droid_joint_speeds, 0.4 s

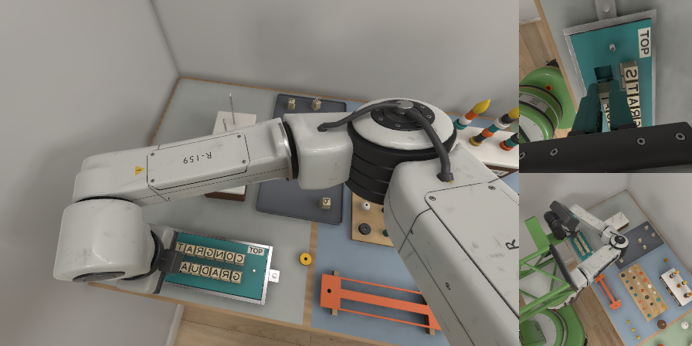R joints -9 70 -99 101 -111 86 21, 515 382 856, 0 0 -100, 100 1 0, 15. Torso joints 451. Base. Head 11 64. Camera 503 207 1351, 43 8 -90, 19 -98 0

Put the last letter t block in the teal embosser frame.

[0.01, -0.02, -0.03, 0.00, -0.05, -0.04, 0.01, 0.92, 0.000, 0.000, 0.000, 0.000, 0.00, 0.00]
